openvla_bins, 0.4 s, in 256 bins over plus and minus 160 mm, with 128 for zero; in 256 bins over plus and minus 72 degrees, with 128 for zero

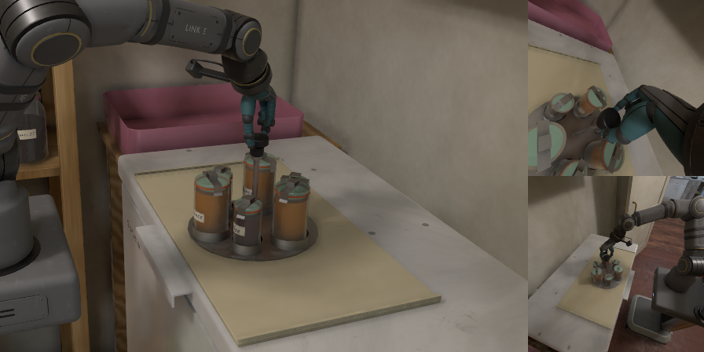R -11 -65 1138, -5 92 38, 50 -31 81, 20, tips 12 17 104, 13 62 105, 5 36 56. Base. Camera 562, 5 -92 -39

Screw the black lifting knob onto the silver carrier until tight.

127 128 128 124 196 156 15 129 129 128 128 128 128 128 128 127 128 128 128
